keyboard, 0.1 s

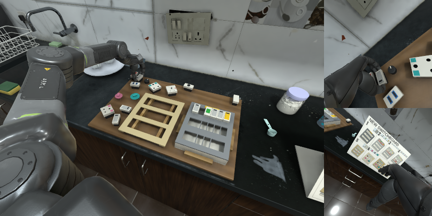R 552 315 -128, 0 100 0, 41 0 91, 96, tips 15 -12 123, 21 106 124, 4 106 125, -13 107 122, -28 104 102. L -137 495 730, 0 100 0, -45 0 -89, 45, tips 15 -16 124, 24 -75 125, 6 -76 125, -10 -40 66, -21 -39 59. Base. Head 38 44. Camera 540, -1 72 70, 100 2 0

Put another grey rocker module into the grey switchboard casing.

L> r2 x16 thumb 0 -3 -1 index 0 2 0 middle 0 1 -1
